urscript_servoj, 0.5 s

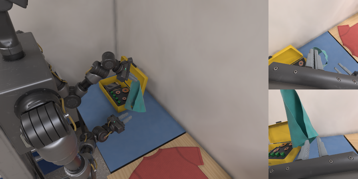R joints 7 1 -69 73 56 0 16, 496 21 170, 98 21 -4, 21 -98 0, 24. L joints 20 -8 -14 118 -10 -95 -23, 584 94 373, 68 -20 -71, -60 -72 -36, 1. Torso joints 930. Base. Camera 88 -672 1072, 41 64 -65, 85 -52 3
servoj([0.1259, 0.0106, -1.2033, 1.2757, 0.9722, 0.0026, 0.2850]) # right
rq_move(199) # right
servoj([0.3559, -0.1382, -0.2376, 2.0569, -0.1756, -1.6527, -0.4084]) # left
rq_move(252) # left
set_torso([0.930])
set_base([0.000, 0.000, 0.0000])

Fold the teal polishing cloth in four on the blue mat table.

servoj([0.1733, -0.0798, -1.1459, 1.1765, 0.9548, -0.0505, 0.2748]) # right
servoj([0.3560, -0.1385, -0.2378, 2.0565, -0.1759, -1.6527, -0.4094]) # left
rq_move(255) # left
set_base([0.000, 0.000, 0.0001])
